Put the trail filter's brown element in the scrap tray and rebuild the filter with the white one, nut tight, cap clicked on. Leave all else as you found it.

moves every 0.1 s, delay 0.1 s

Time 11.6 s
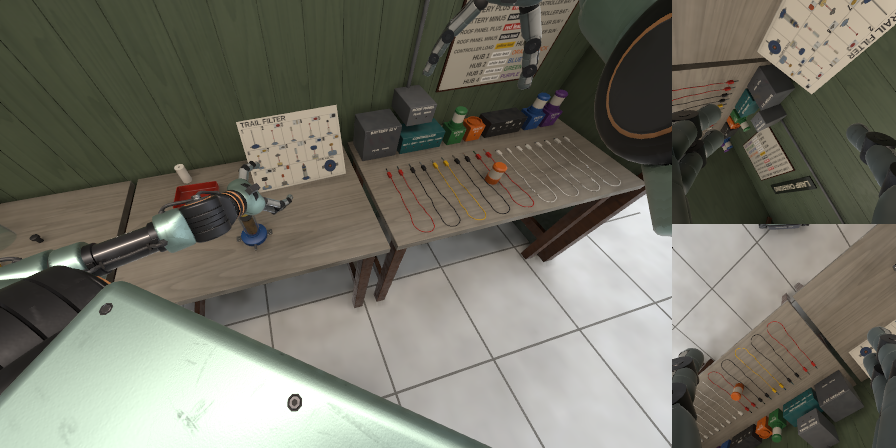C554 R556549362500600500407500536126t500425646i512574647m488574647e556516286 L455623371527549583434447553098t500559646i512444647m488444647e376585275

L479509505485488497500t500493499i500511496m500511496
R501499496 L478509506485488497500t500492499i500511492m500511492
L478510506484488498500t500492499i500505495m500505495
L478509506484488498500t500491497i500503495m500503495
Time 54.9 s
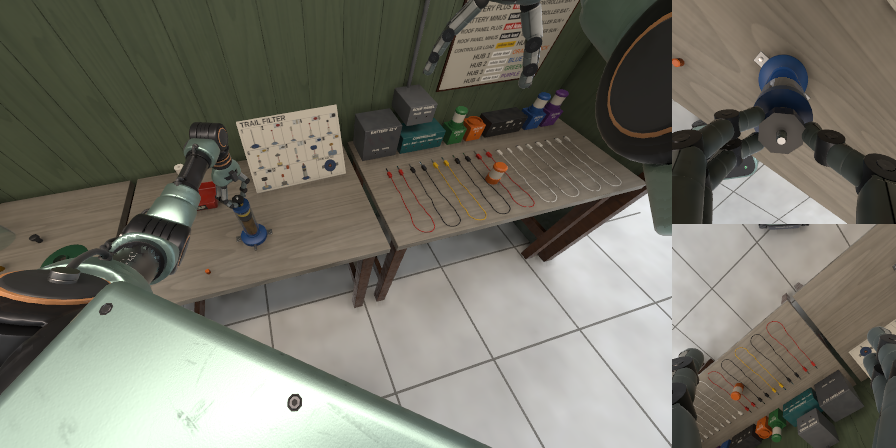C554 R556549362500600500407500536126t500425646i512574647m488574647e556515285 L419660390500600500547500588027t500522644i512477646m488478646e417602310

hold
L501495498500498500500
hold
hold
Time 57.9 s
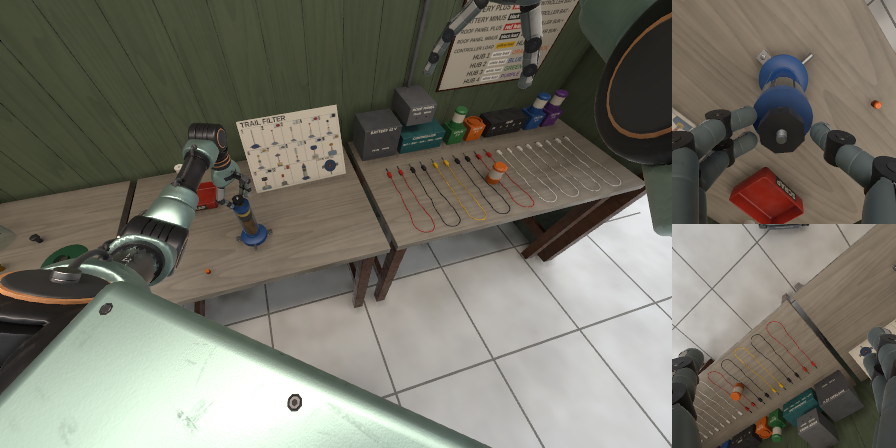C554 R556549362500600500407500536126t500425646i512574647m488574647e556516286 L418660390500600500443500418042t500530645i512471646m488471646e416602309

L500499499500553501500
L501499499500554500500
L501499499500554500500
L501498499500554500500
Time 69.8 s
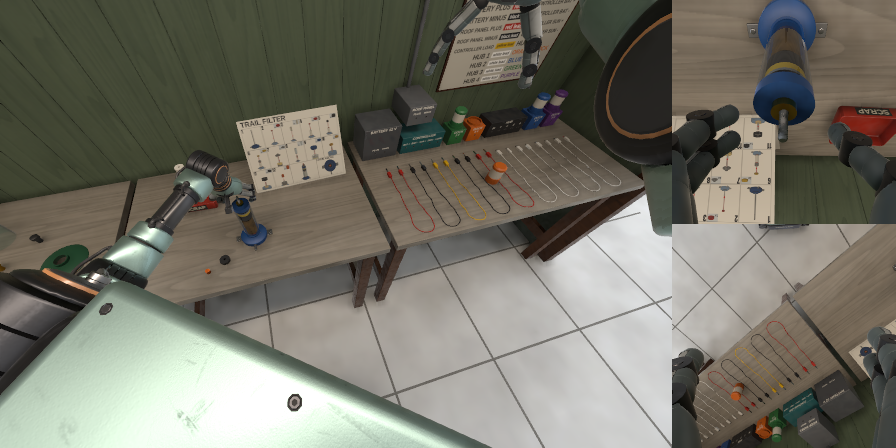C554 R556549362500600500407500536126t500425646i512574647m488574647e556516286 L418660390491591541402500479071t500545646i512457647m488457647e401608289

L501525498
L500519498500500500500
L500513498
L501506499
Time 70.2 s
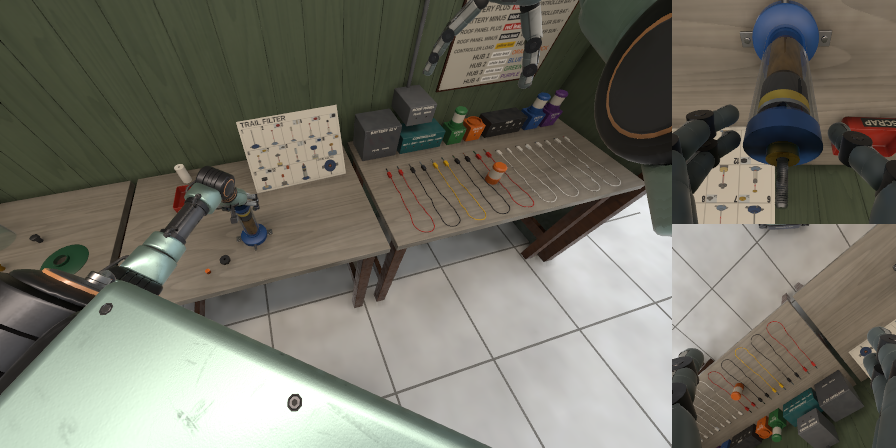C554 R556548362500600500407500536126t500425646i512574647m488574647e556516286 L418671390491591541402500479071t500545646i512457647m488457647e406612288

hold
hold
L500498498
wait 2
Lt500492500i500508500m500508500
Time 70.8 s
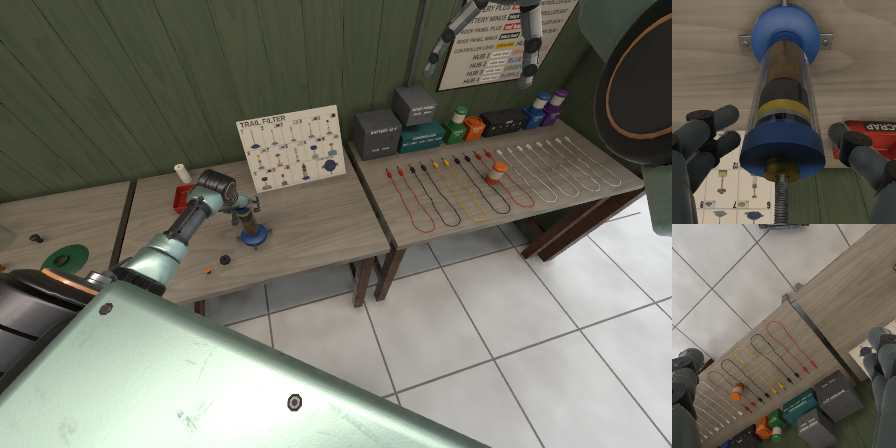C554 R556549362500600500407500536126t500425646i512574647m488574647e556516286 L418673390491591541402500479071t500545646i512457647m488457647e407613288

Lt500488500i500512500m500512500
Lt500488500i500512500m500512500
Lt500496500i500503500m500503500
Lt500496499i500503499m500502499
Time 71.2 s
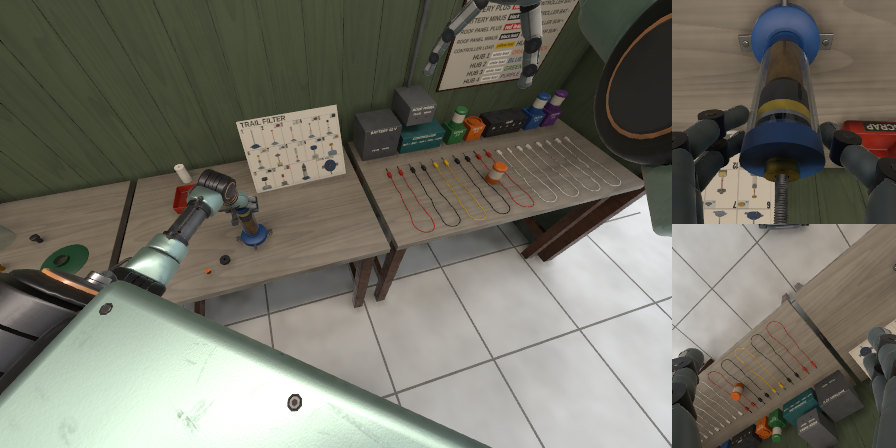C554 R556549362500600500407500536126t500425646i512574647m488574647e556516286 L418673390491591541402500479053t500535645i512465646m488466646e407613288

Lt500489497i500508498m500507498
Lt500483496i500513498m500512498
hold
L501490499t500483496i500515498m500514498
L501477498
L500464499
L500457498i500514497
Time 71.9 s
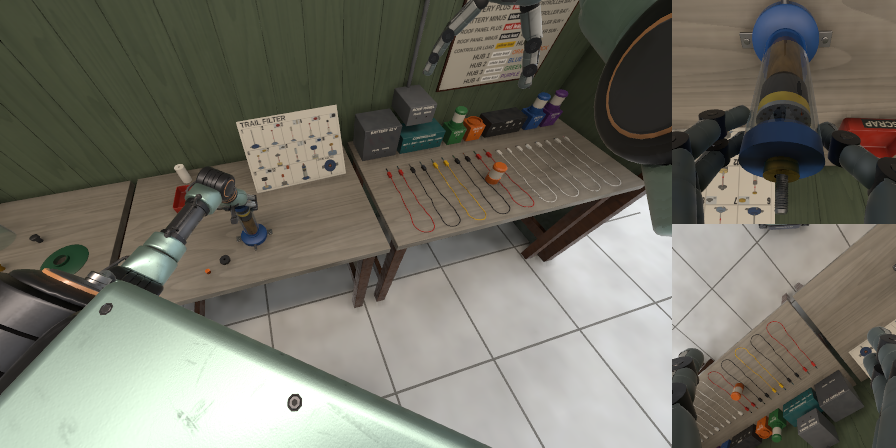C554 R556549362500600500407500536126t500425646i512574647m488574647e556516286 L418669390491591541402500479051t500534645i512466647m488467646e405612288

L501453498
L501453498
L501453499
L500454499
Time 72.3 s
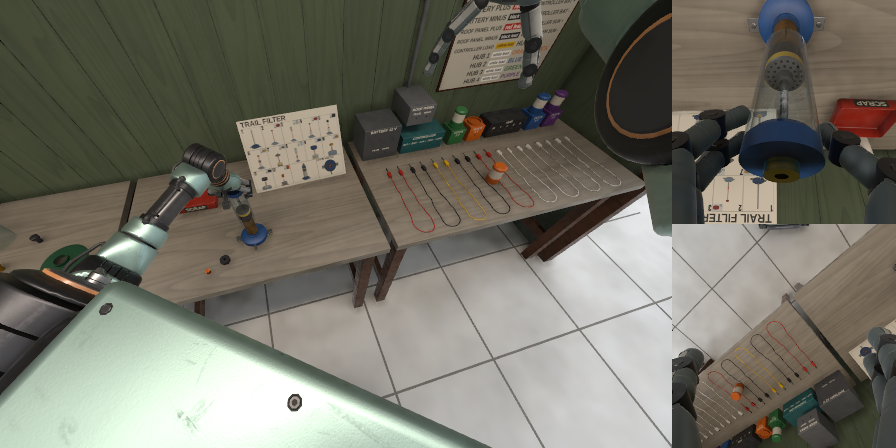C554 R556549362500600500407500536126t500425646i512574647m488574647e557516286 L419651390491591541402500479051t500534645i512466647m488467647e398605290

L500453499
L500455498
L501453498
L501454497
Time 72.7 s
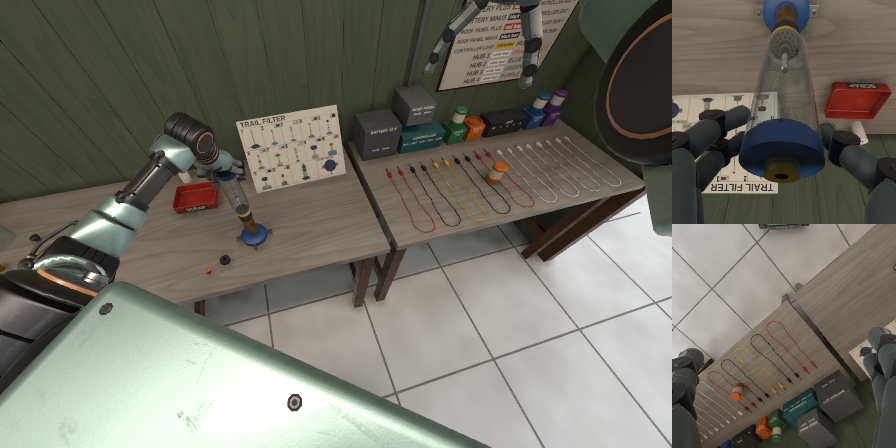C554 R556549362500600500407500536126t500425646i512574647m488574647e557516286 L418633390491591541402500479051t500534645i512466647m488467647e392596294

L506461503500501500500
L517475512500503500500
L529496521500504500500
L536517526500504500500
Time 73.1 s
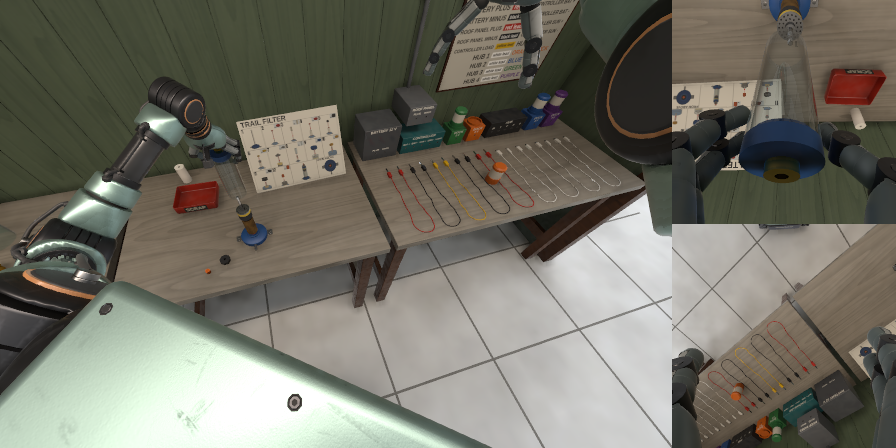C554 R556548362500600500407500536126t500425646i512574647m488574647e557516286 L421618392492591541402500481051t500534645i512466647m488467647e395593301

L538532527500504500500
L535538525500504501500
L530543521501504501500
L525548516501504500500
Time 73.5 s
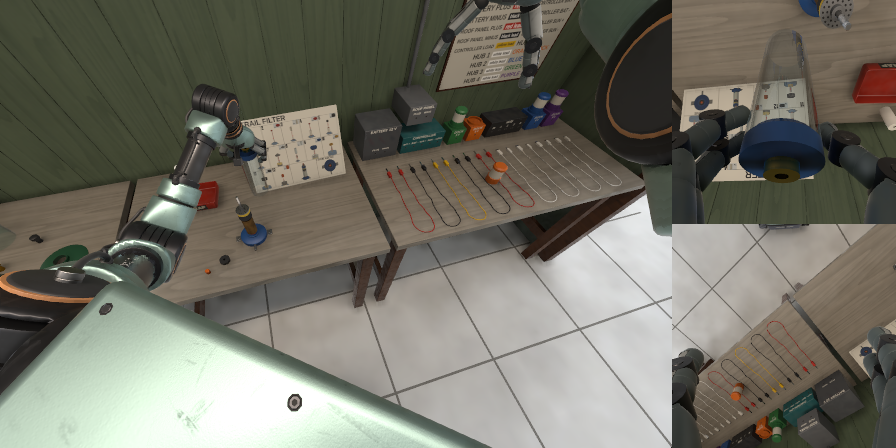C554 R556549362500600500407500536126t500425646i512574647m488574647e556516285 L435629403495591541401500487051t500534645i512466647m488467647e418605308

L518552512501505500500
L512556508501505500500
L507558504501504500500
L503559500500503500500
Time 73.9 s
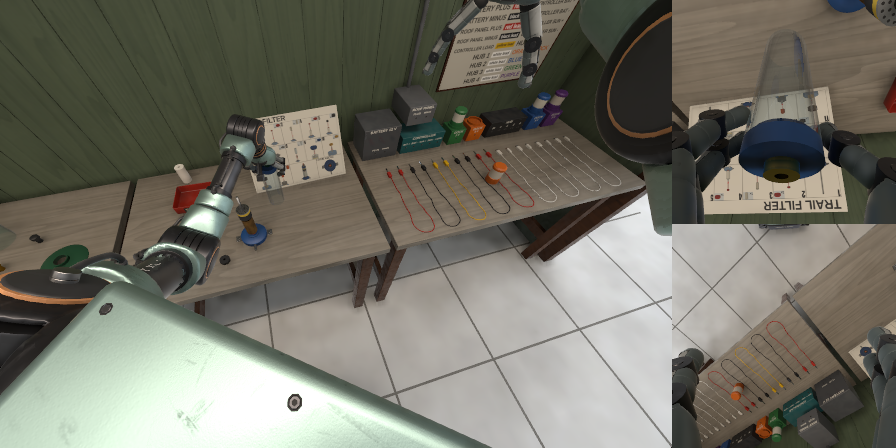C554 R556548362500600500407500536126t500425646i512574647m488574647e556516286 L444651410498591541400500494051t500534645i512466647m488467647e430609308

L500553498500503500500
L499543498501503501500
L499531498501502501500
L500520497
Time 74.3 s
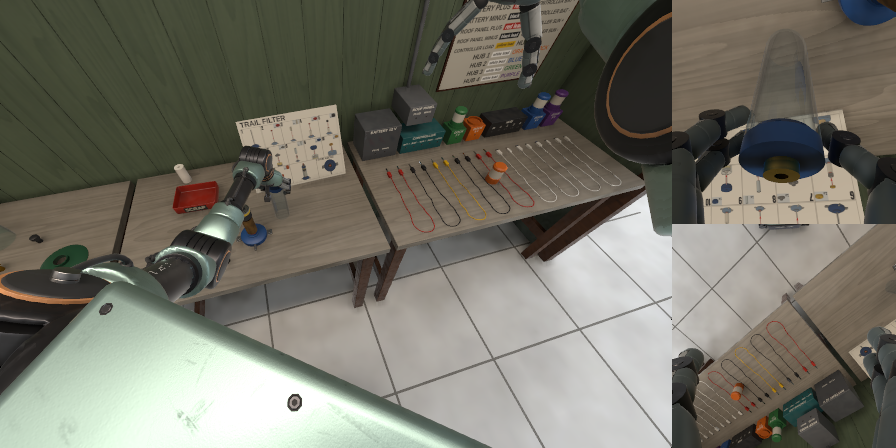C554 R556549362500600500407500536126t500425646i512574647m488574647e556516286 L445673411499591541400500498051t500534645i512466647m488467647e434611307

L500509498
hold
L500498498
hold
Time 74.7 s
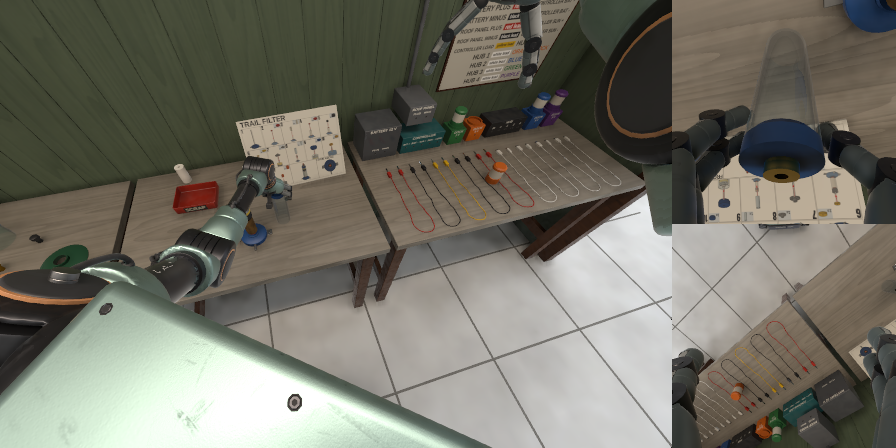C554 R556548362500600500407500536126t500425646i512574647m488574647e556516286 L445679411499591541400500499051t500534645i512466647m488467647e436611308

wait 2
Lt500487497i500511498m500510498
Lt500496500i500504500m500503500
Lt500501500i500499500m500499500
Lt500502500i500498500m500498500
Lt500503500i500497500m500497500
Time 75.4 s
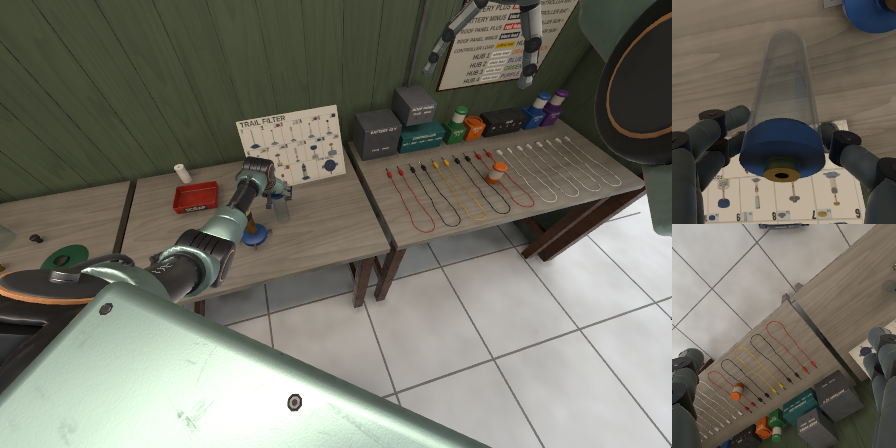C554 R556549362500600500407500536126t500425646i512574647m488574647e556516286 L444679411499591541400499499054t500536646i512465647m488465647e436611308

Lt500504500i500496500m500496500
L501499498t500507500i500494500m500493500
Lt500505500
hold
hold
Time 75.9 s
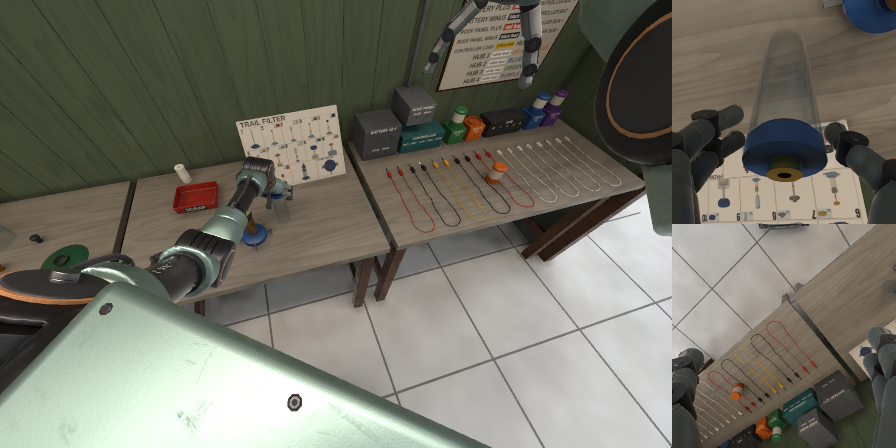C554 R556549362500600500407500536126t500425646i512574647m488574647e556516286 L445679411499591541400500499066t500543646i512459647m488459647e436611308

hold
hold
L500485498
L500471498
L500462499
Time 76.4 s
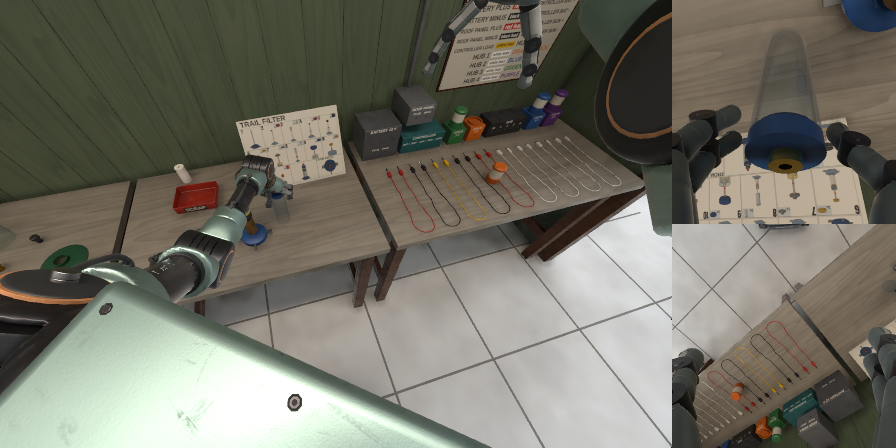C554 R556549362500600500407500536126t500425646i512574647m488574647e556516286 L445675411499591541400500499068t500543646i512458647m488458647e435611308

L500462498499500500500
L495461494496498499500
L488464489491496498500
L477472482489495498500
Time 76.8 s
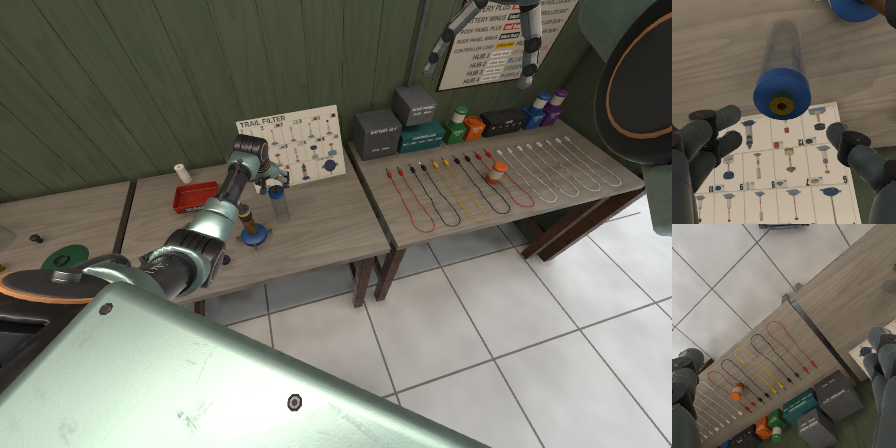C554 R556549362500600500407500536126t500425646i512574647m488574647e556516286 L443660409499593538400500497068t500543646i512458647m488458647e431610308

L468480476489495499500
L462488471489495499500
L463492471489495498500
L466502473488495498500
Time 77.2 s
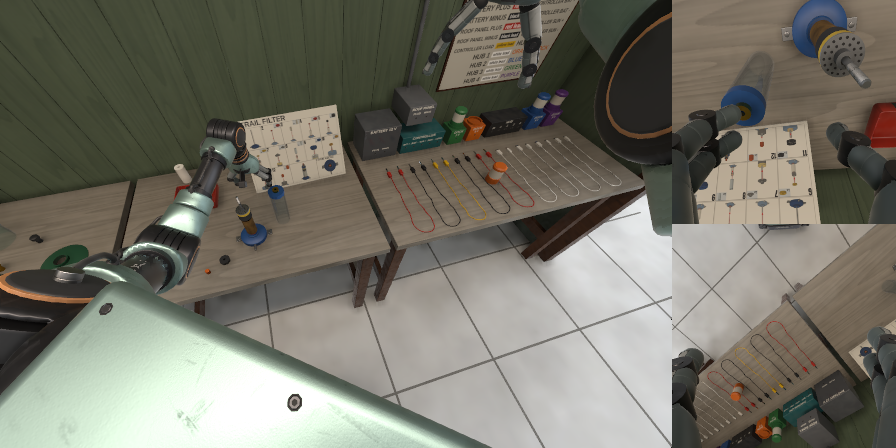C554 R556549362500600500407500536126t500425646i512574647m488574647e556516286 L430653399499597523401501490068t500543646i512458647m488458647e420607307

L469512476486494499500
L478526483486494499500
L489535491488495500500
L497541496493497500500
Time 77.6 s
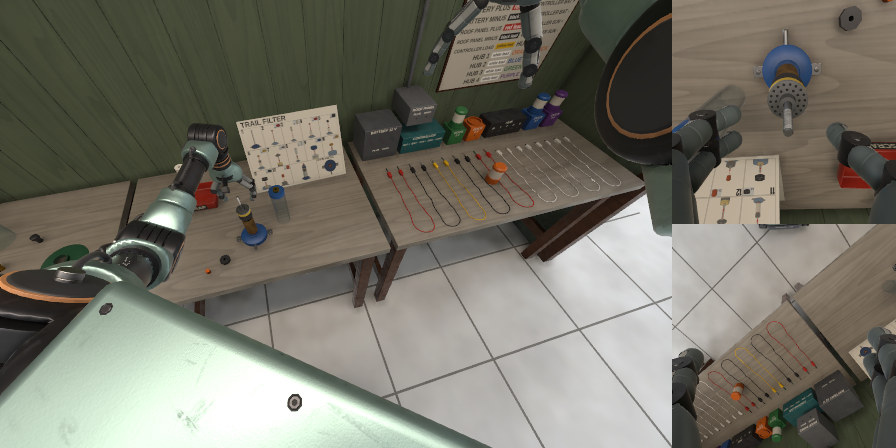C554 R556548362500600500407500536126t500425646i512574647m488574647e557516286 L419661391500600504402501482068t500543646i512458647m488458647e415604308

L500538498
L500527497
L500515497
L500505498
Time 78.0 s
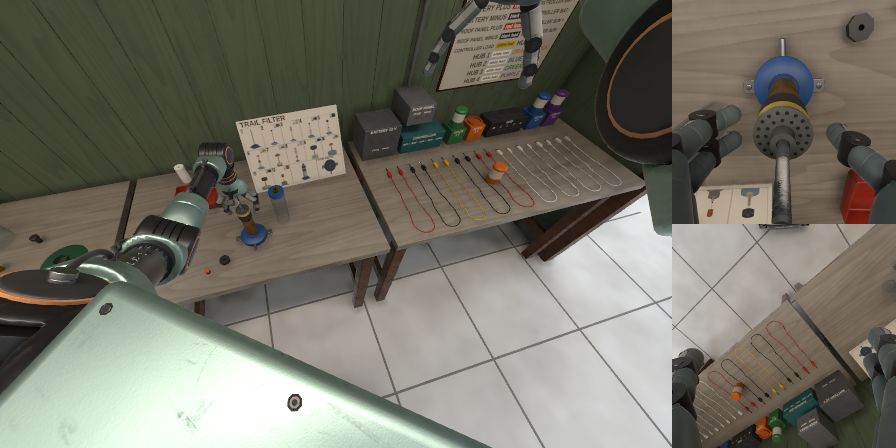C554 R556549362500600500407500536126t500425646i512574647m488574647e556516286 L418675390500600500402500480068t500543646i512458647m488458647e421604310

hold
hold
hold
hold
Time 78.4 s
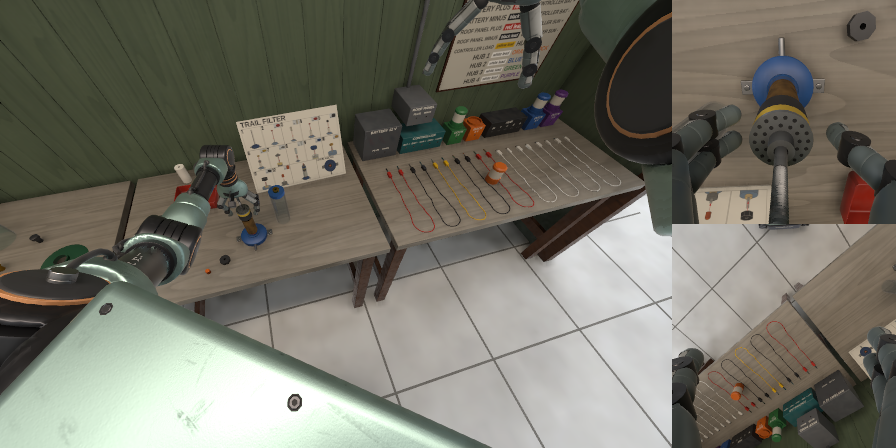C554 R556549362500600500407500536126t500425646i512574647m488574647e556516286 L418676390500600500402500480068t500543646i512458647m488458647e422604311

Lt500496500i500504500m500504500
Lt500488500i500512500m500512500
Lt500488500
L500499498t500488500i500512500m500512500
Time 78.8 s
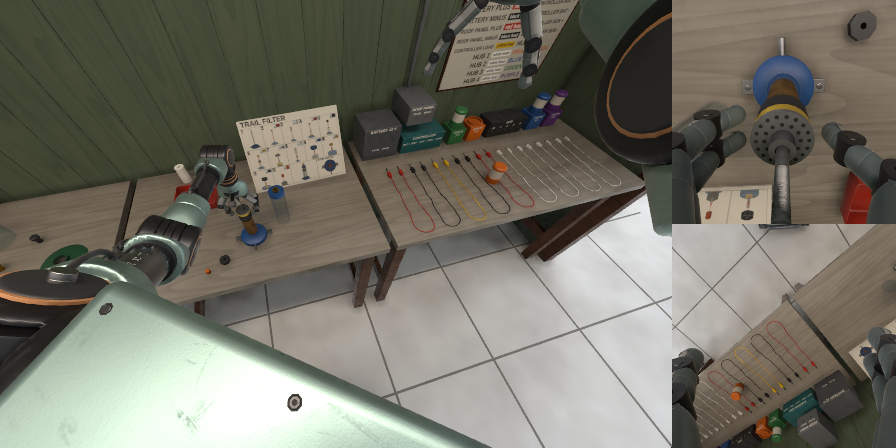C554 R556549362500600500407500536126t500425646i512574647m488574647e556516286 L418676390500600500402500480055t500537646i512464647m488464647e422604311

Lt500488500i500512500m500512500
Lt500496499i500503499m500503499
Lt500493497i500506498m500505498
Lt500488496i500509497m500508497
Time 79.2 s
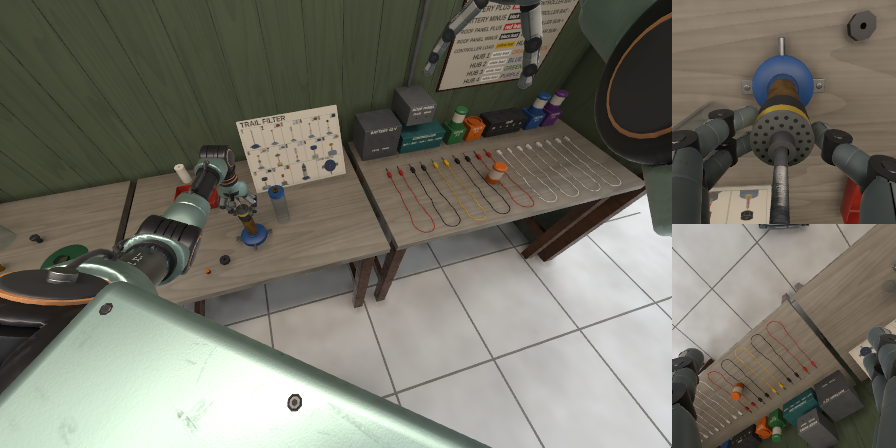C554 R556549362500600500407500536126t500425646i512574647m488574647e556516286 L418676390500600500402500480040t500529646i512472647m488472647e422604311

L501496498t500487496i500510497
L501486498i500511497m500509498
L500474498
L500467498
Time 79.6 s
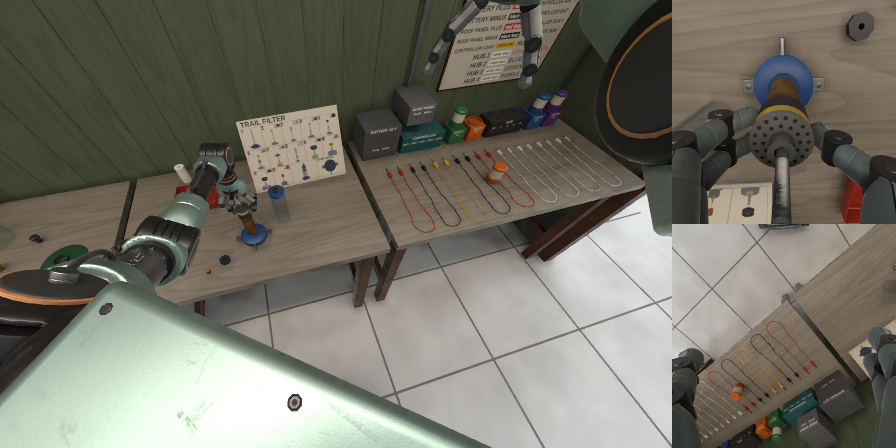C554 R556549362500600500407500536126t500425646i512574647m488574647e556516286 L418673390500600501402500480038t500528645i512472646m488473646e421604310

L500465498t500487497
L501464498
L500465498
L501464498
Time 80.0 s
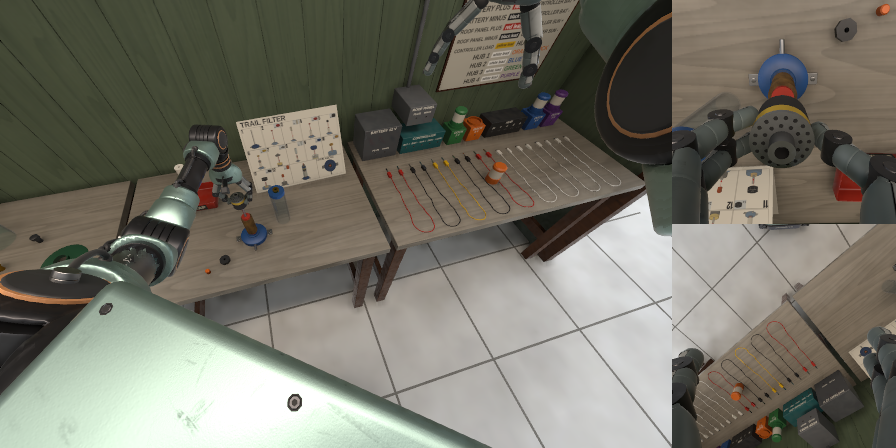C554 R556548362500600500407500536126t500425646i512574647m488574647e556516286 L418659390500600501402500480038t500528645i512472646m488473646e416603310

L502467497
L512477491499502500500
L522490484499504500500
L531511478500505500500
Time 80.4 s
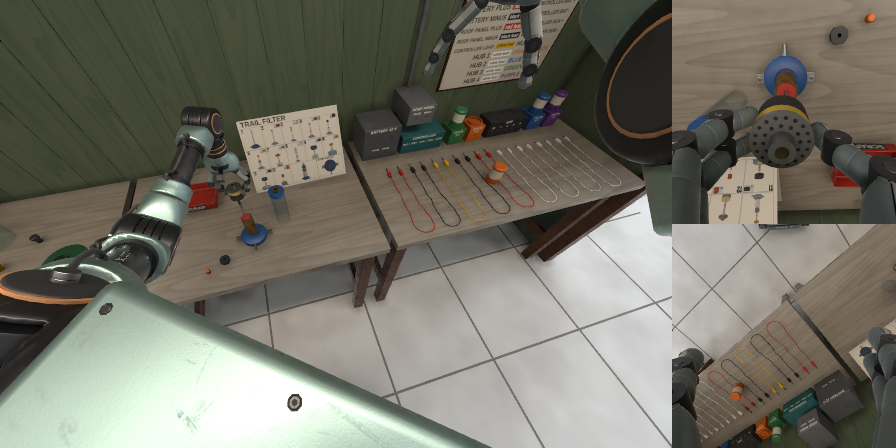C554 R556549362500600500407500536126t500425646i512574647m488574647e557516286 L421648388500600500402500482038t500528645i512472646m488473646e414601309

L534529475500505500500
L536539474500505500500
L536541475500505500500
L533543477500505500500
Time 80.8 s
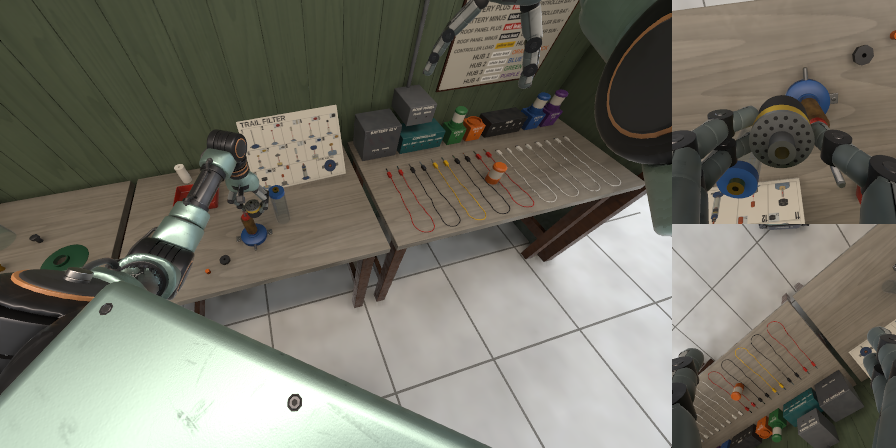C554 R556548362500600500407500536126t500425646i512574647m488574647e556516286 L435661379500600500401500489038t500528645i512472646m488473646e417610302

L529547479500505499500
L523549484500504499500
L518552487500505500500
L513555490500505500500
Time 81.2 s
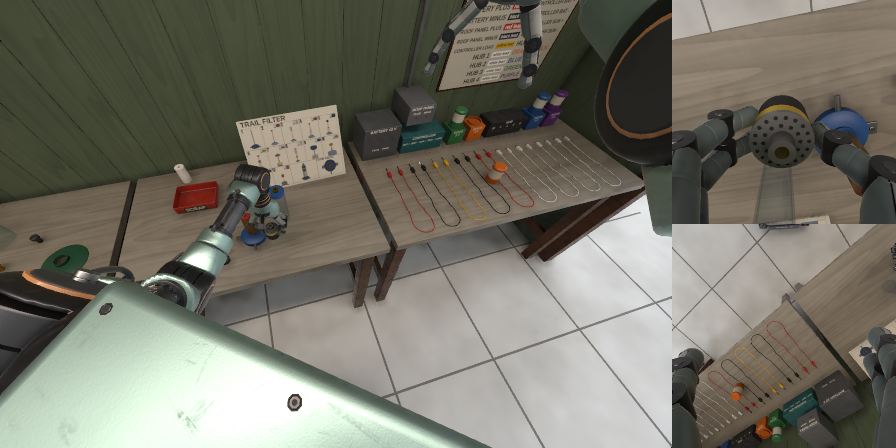C554 R556549362500600500407500536126t500425646i512574647m488574647e556516286 L446681372500600500400500495038t500528645i512472646m488473646e426618294

L508556493500505500500
L504547497501504500500
L501534499501503500500
L500523499
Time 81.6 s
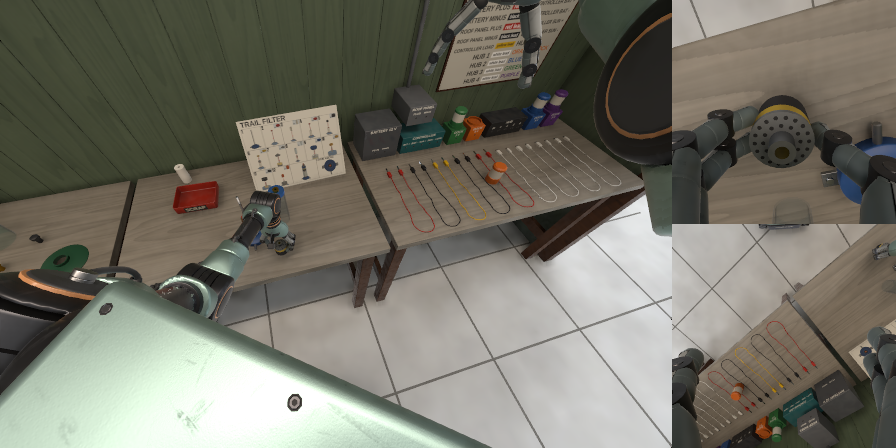C554 R556549362500600500407500536126t500425646i512574647m488574647e556516286 L449703370500600500400500502038t500528645i512472646m488473646e435620294

L500513498
L500505498
hold
L501498499
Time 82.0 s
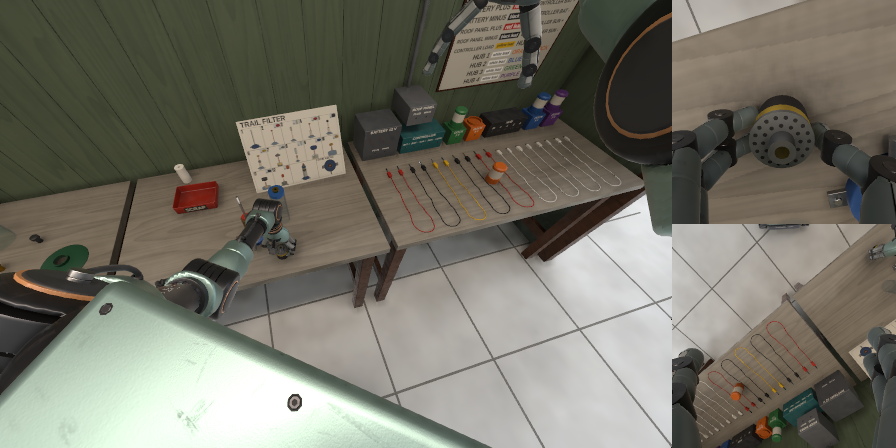C554 R556549362500600500407500536126t500425646i512574647m488574647e556516286 L449709370500600500400500503038t500528645i512472646m488473646e438620296

hold
Lt500490498i500508499m500507499
Lt500497500i500503500m500502500
Lt500501500i500499500m500499500
Lt500502500i500498500m500498500
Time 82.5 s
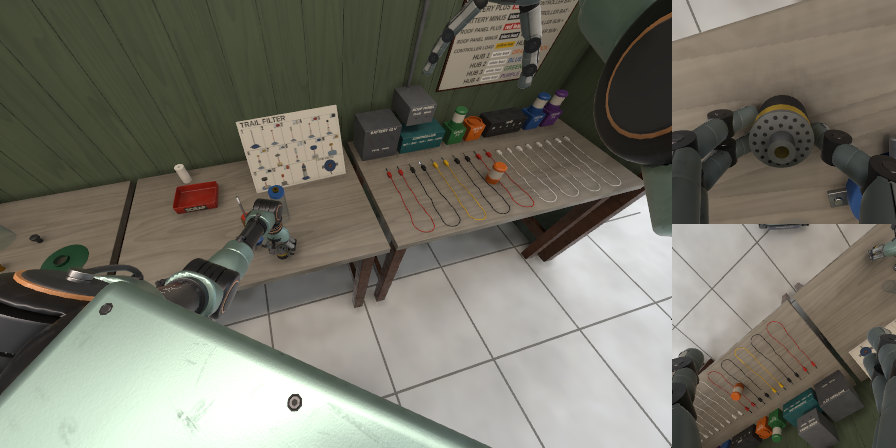C554 R556549362500600500407500536126t500425646i512574647m488574647e556516286 L449709370500600500400500503039t500528646i512472647m488473646e438620296

Lt500503500i500497500m500497500
Lt500504500i500496500m500496500
Lt500506500i500495500m500495500
hold
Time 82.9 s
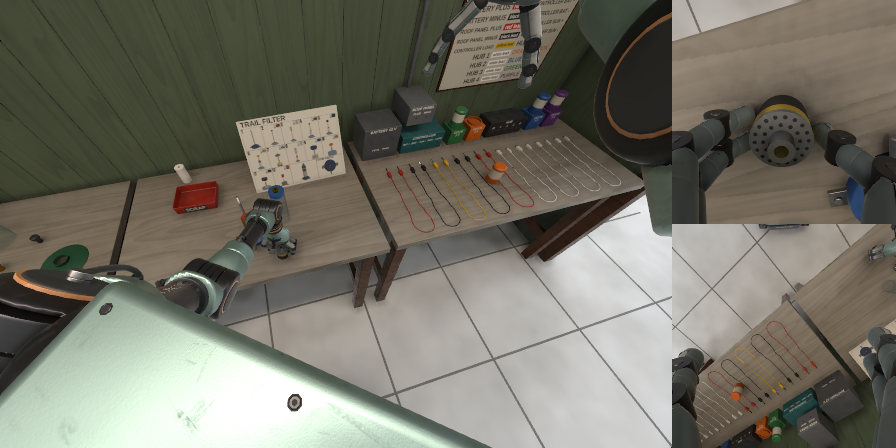C554 R556549362500600500407500536126t500425646i512574647m488574647e556516286 L449709370500600500400500503046t500532646i512468647m488469646e438620296

Lm500497500
hold
hold
Lm500499500
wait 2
L500488499
L500478499
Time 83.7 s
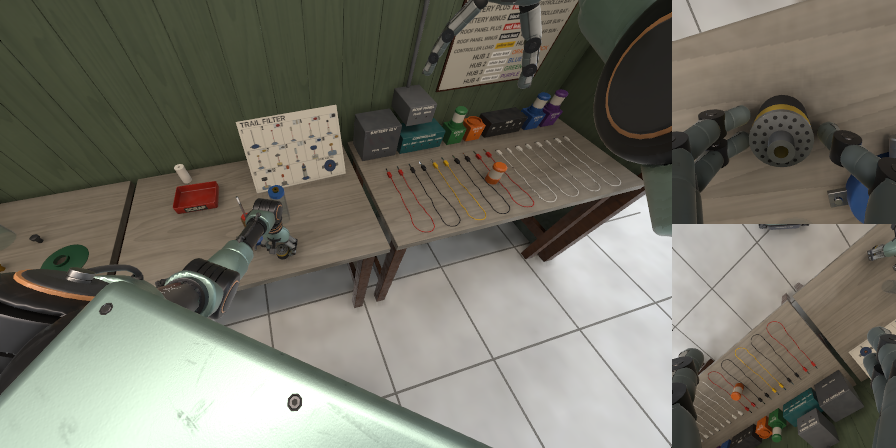C554 R556549362500600500407500536126t500425646i512574647m488574647e556516286 L449709370500600500400500503053t500536646i512465647m488465646e438620296

L500471498
L499470498501499500500
L494464501505494501500
L488461503509489500500
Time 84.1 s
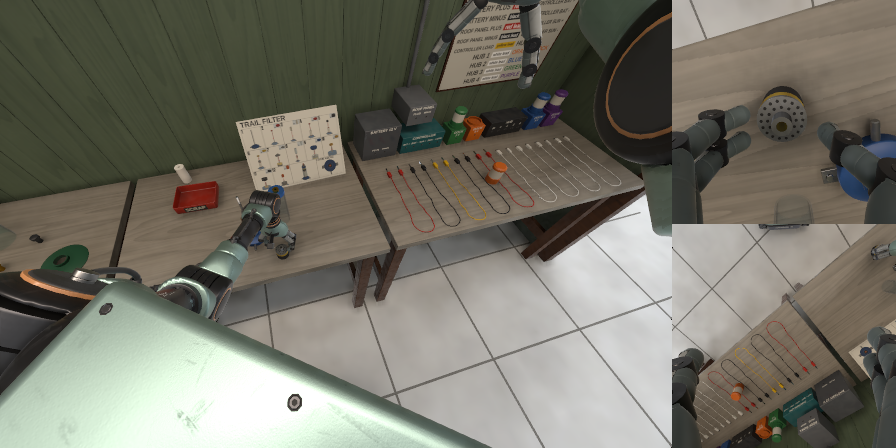C554 R556549362500600500407500536126t500425646i512574647m488574647e556516286 L449699370500600501400500502053t500536646i512465647m488465646e434621293

L475462507512486499500
L464467511513486499500
L457469514513485499500
L458473515513486498500
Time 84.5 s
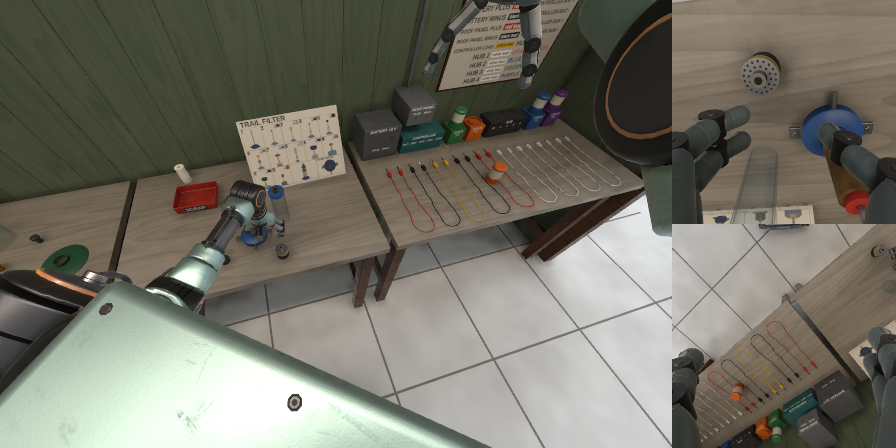C554 R556549362500600500407500536126t500425646i512574647m488574647e556516286 L439684374499599516401501484053t500536646i512465647m488465646e419620287

L460477518513486498500
L466483522513486498500
L475494528513486497500
L484505530512488497500
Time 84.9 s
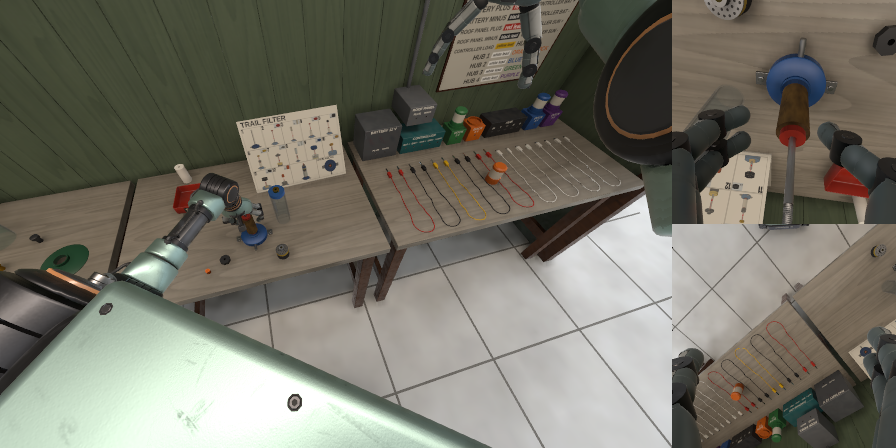C554 R556549362500600500407500536126t500425646i512574647m488574647e557516286 L423675382496594534407509465053t500536646i512465647m488465646e405613285

L493513520508492498500
L498515508
L501514499
L501511498
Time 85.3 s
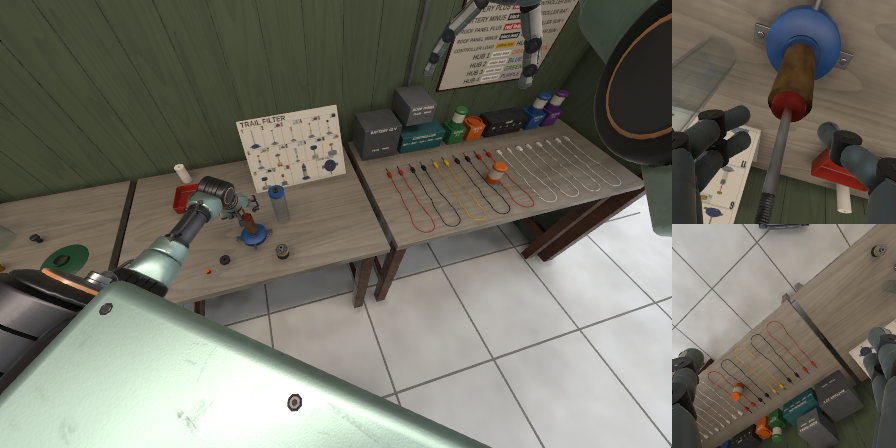C554 R556549362500600500407500536126t500425646i512574647m488574647e556516286 L418679391494590543412516455053t500536646i512465647m488465646e408614287

L501506498
hold
hold
Lt500496500i500504500m500504500
Lt500488500i500512500m500512500
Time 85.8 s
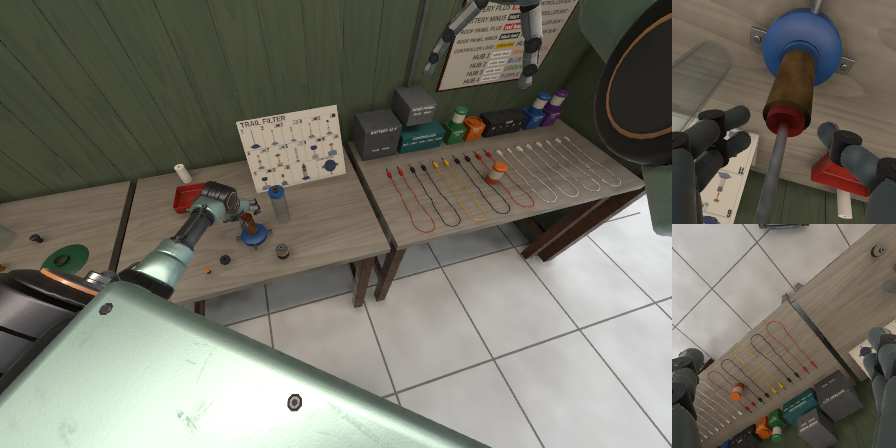C554 R556549362500600500407500536126t500425646i512574647m488574647e556516286 L418682391494590544412516456053t500536646i512465647m488465646e410615288

Lt500488500i500512500
Lt500487500i500512500m500512500
Lt500498500i500501500m500501500
Lt500497498i500501499m500501499
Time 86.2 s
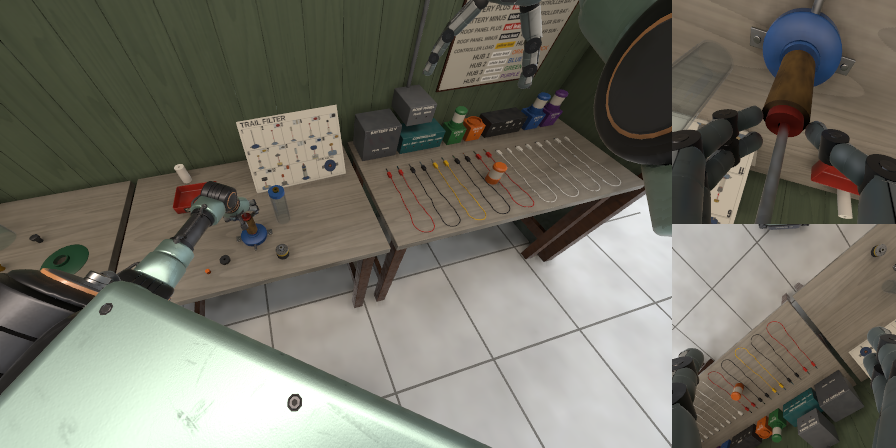C554 R556549362500600500407500536126t500425646i512574647m488574647e556516286 L418682391494590544412516456031t500525646i512477647m488476646e410615287

Lt500496498i500501499m500500499
Lt500493498i500505499m500504499
hold
hold
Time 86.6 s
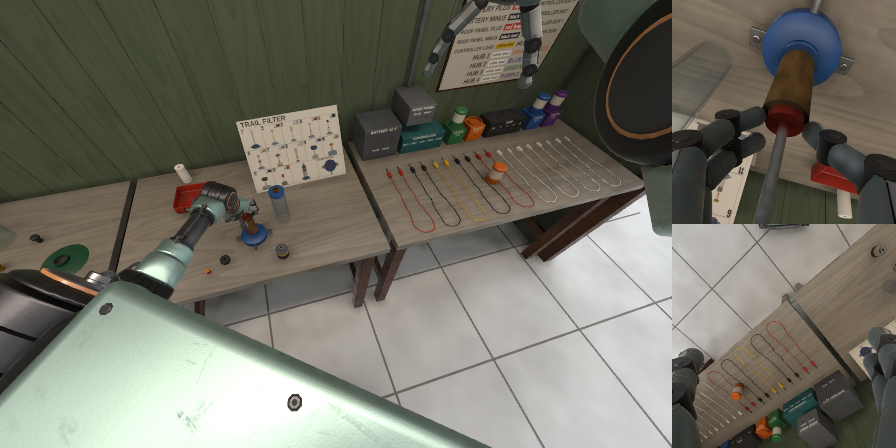C554 R556549362500600500407500536126t500425646i512574647m488574647e556516286 L418682391494590544412516456027t500523645i512478646m488478646e410615288

L501497498t500494499i500505499m500503500
L501486499i500506499m500503500
L500473499
L500465499
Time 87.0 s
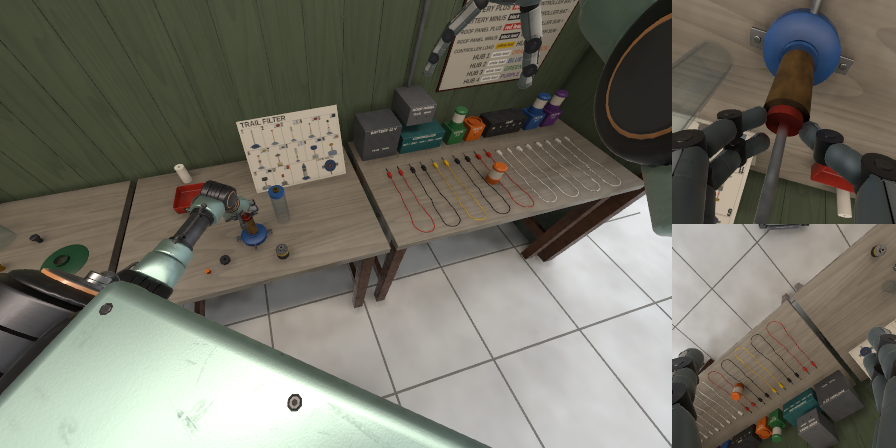C554 R556549362500600500407500536126t500425646i512574647m488574647e557516286 L418680391494590544412516456023t500521645i512479646m488482645e409614287

L501462498t500496499i500505499
L501461498t500497499i500504499m500499500
L501461499t500496499i500505499
L501463499t500495498i500506498m500501500
